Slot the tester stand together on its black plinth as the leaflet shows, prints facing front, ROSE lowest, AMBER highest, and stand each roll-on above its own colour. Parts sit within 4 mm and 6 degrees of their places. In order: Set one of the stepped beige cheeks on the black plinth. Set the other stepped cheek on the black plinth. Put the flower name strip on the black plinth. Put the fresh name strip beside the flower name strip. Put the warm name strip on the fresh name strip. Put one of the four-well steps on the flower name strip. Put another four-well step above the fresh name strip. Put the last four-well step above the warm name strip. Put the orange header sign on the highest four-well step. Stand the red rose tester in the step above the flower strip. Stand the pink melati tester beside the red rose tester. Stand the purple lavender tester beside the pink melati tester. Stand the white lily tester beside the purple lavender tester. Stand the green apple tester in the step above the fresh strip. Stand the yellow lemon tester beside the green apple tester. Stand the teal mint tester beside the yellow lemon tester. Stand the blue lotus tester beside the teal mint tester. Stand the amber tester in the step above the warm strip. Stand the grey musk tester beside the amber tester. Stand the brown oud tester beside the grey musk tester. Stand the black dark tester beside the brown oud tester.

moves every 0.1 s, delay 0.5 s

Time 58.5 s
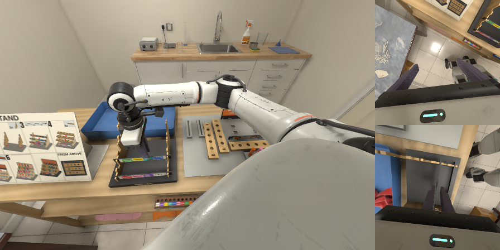C545 R462611318499600501509501400018e538552337 L386563241500600500580500561128e380523171 E463545

R553508514
R552508515
R551508516
R551509517
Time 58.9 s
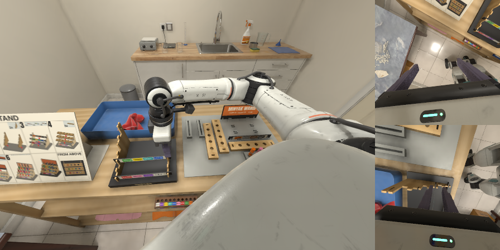C545 R485610321499600501508501400030e562551337 L386563241500600500580500561128e380523171 E463545

R551509519
R551508520
R551508520
R550508521500501499500
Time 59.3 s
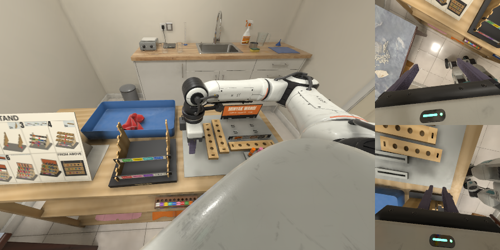C545 R508613327499600501508501400030e587548329 L386563241500600500580500561128e380523171 E463545

R549508522
R549508522
R549508522
R549507523e513490480
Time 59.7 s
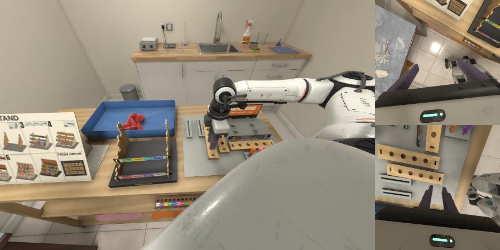C545 R531617335500600500508500400030e606541316 L386563241500600500580500561128e380523171 E463545

R549505524e510493483
R549504525e507497488
R547505523
R540506521
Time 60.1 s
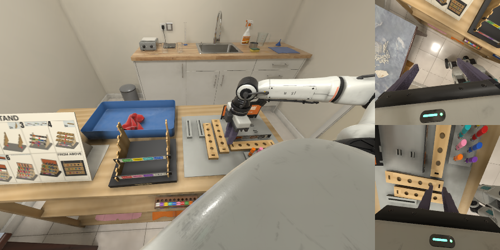C545 R553621345500600500508500400030e615534304 L386563241500600500580500561128e380523171 E463545

R531509516
R517514509
R507516503
R502510501
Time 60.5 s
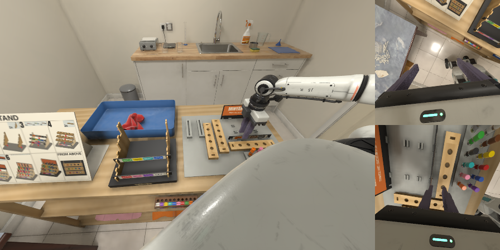C545 R574623356500600500507500400030e618532299 L386563241500600500580500561128e380523171 E463545

R500504501500501500500
hold
hold
hold
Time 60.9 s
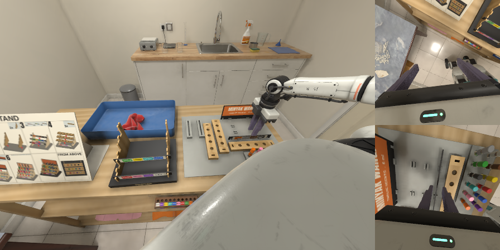C545 R585628361500600500507500400030e617532300 L386563241500600500580500561128e380523171 E463545

hold
hold
R500506499
R499512499
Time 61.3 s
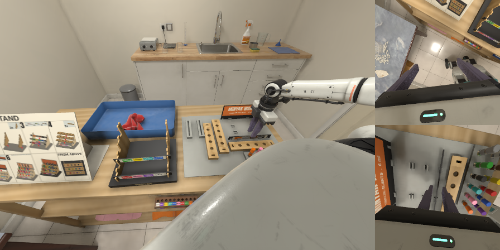C545 R585630362500600500507500400030e617533300 L386563241500600500580500561128e380523171 E463545

R499516500
R499516500
R499512500
R499507500
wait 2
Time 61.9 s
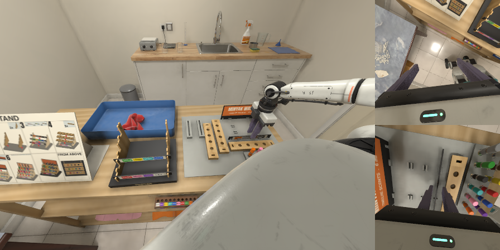C545 R585633361500600500507500400030e616533302 L386563241500600500580500561128e380523171 E463545

R500500500501499500470
hold
R500500500500500500500
hold
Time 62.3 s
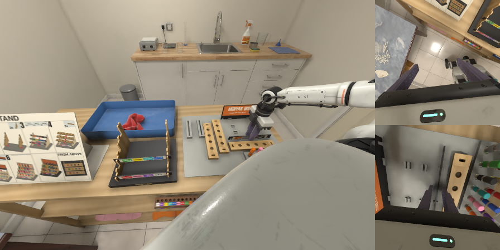C545 R585638361500600500507500400030e615534303 L386563241500600500580500561128e380523171 E463545

hold
hold
R500498500
R500490500
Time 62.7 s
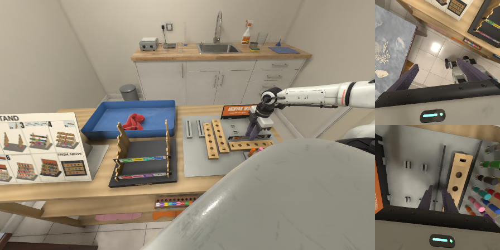C545 R585638361500600501508501400030e616534303 L386563241500600500580500561128e380523171 E463545

R499481499
R492475497
R483474495
R469479491
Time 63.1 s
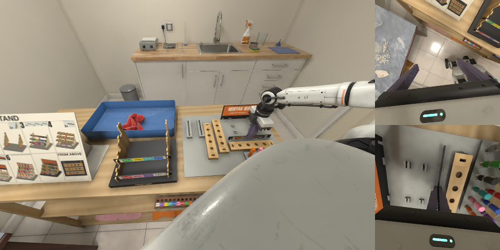C545 R585638361500600500507500400003e616534303 L386563241500600500580500561128e380523171 E463545

R457484488
R451484487
R451482487
R451481487
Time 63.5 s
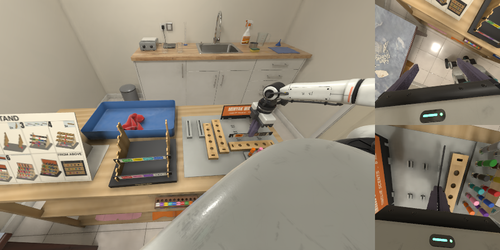C545 R582630360500600501507501400003e617532300 L386563241500600500580500561128e380523171 E463545

R451481487
R451480488
R452479489
R452478489
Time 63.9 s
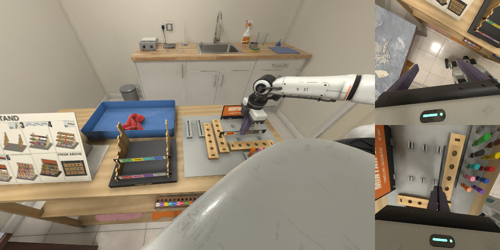C545 R564621355501600501507501400003e614534305 L386563241500600500580500561128e380523171 E463545

R452478489
R452478489e464506529
R451480490499499500500
R450484490
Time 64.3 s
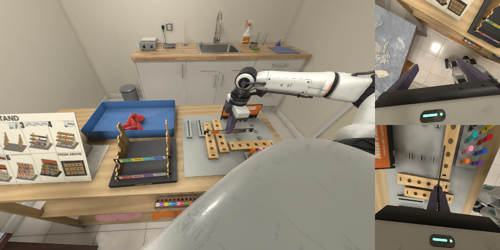C545 R542613350500600501507501400003e606540315 L386563241500600500580500561128e380523171 E463545

R449490490
R448495490
R447498490
R446500491
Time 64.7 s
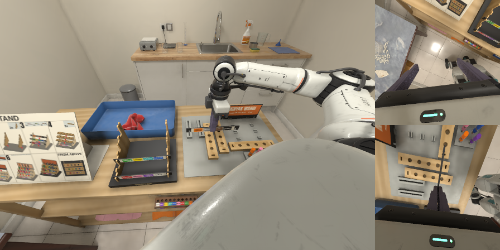C545 R521603345501600501507501400003e591543327 L386563241500600500580500561128e380523171 E463545

R446500492e450498509
R447500492e450496505
R447500492501499501500e449501500
R446501493e448501496
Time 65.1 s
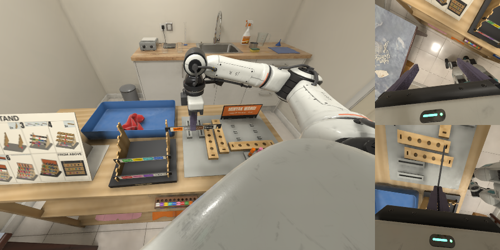C545 R498599340501600499508499400003e568546336 L386563241500600500580500561128e380523171 E463545

R448503493e452500493
R454505495e460498492
R463509496e468502491
R478514498e483505494 L500499500
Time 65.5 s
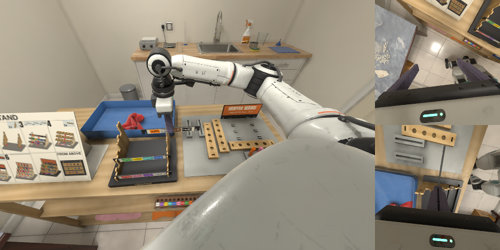C545 R475598337501600500508499400003e545545339 L386563241500600500580500561128e380523171 E463545

R491517500e494508497
R498513501e500508499
R500505500e502503500
hold
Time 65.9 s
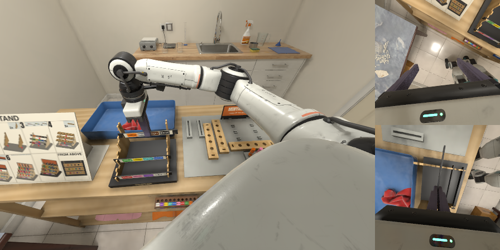C545 R454600334501600500509500400003e526545335 L386563241500600500580500561128e380523171 E463545

hold
hold
R500500501
hold
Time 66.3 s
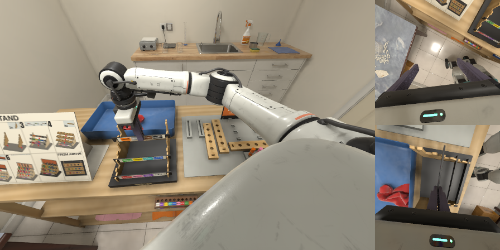C545 R449606333500600500509500400003e524548334 L386563241500600500580500561128e380523171 E463545

hold
hold
R500501500
R500503500
R500505500499500501500
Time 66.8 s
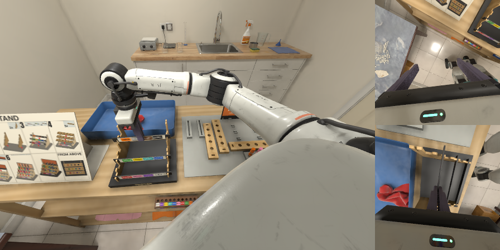C545 R450606333500600500509500400003e524548334 L386563241500600500580500561128e380523171 E463545

R500506500
R500506500500500500500
R500505500
R500505500
R500506500
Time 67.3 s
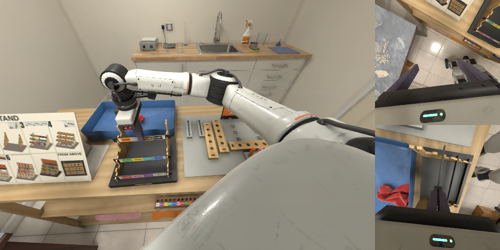C545 R450607333500600500509500400003e524548334 L386563241500600500580500561128e380523171 E463545

R500506500
R500505500
R500505500
R500506500
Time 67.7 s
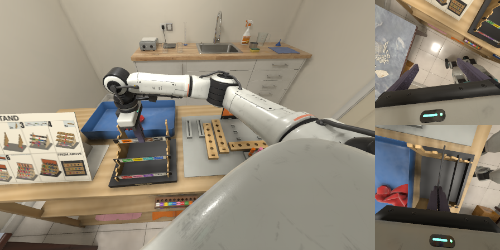C545 R450610333500600500509500400003e525550334 L386563241500600500580500561128e380523171 E463545

R500506500
R500506500
R500505500
R500503500
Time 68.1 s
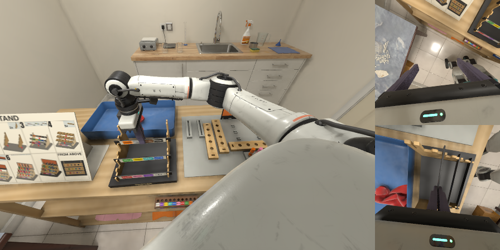C545 R450612333500600500509500400003e525551334 L386563241500600500580500561128e380523171 E463545

hold
hold
R500500500500500500500
hold
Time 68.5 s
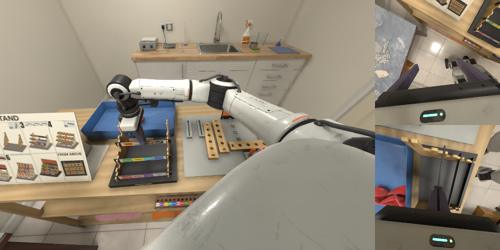C545 R450615333500600500509500400003e524552334 L386563241500600500580500561128e380523171 E463545

hold
hold
R500500500500500500515
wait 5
R500498500
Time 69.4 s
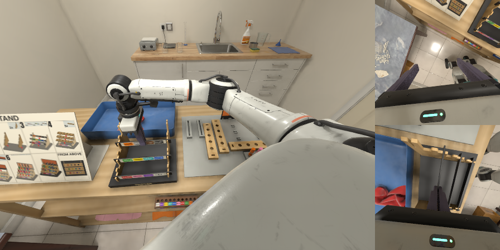C545 R450615333500600500509500400003e524552334 L386563241500600500580500561128e380523171 E463545

R500490500
R502481500
R508474500
R518474498
